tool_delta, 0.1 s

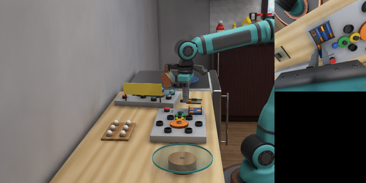R 194 451 1389, -1 100 -1, -38 -2 -92, 12. Camera 1392, -2 28 96, 100 6 0

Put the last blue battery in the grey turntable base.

R537491508502500477488
